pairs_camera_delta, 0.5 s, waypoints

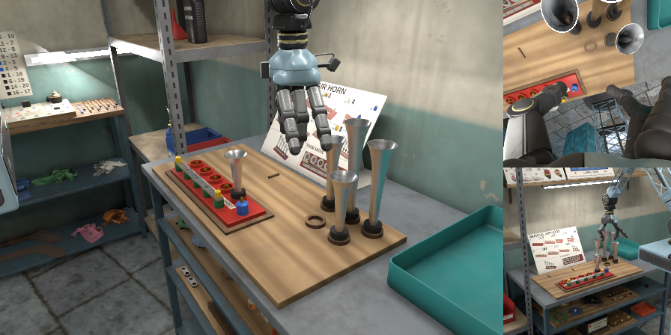R 87 -78 797, 4 91 41, 19 40 -90, 72, tips 0 -49 176, 30 125 157, 0 46 178, -30 123 158. Base. Camera 523, -4 -91 -42

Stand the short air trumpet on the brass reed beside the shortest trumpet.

position x=+92 y=+49 z=-47 rotation rx=-0.7 ry=-20.8 rz=-9.3 grip=+1 thumb thumb_x=+0 thumb_y=+0 thumb_z=+0 index index_x=+0 index_y=+0 index_z=+1 middle middle_x=+0 middle_y=+0 middle_z=-1 ring ring_x=+0 ring_y=+2 ring_z=-2 | base forward=+0 left=+0 turn_left=+0.0
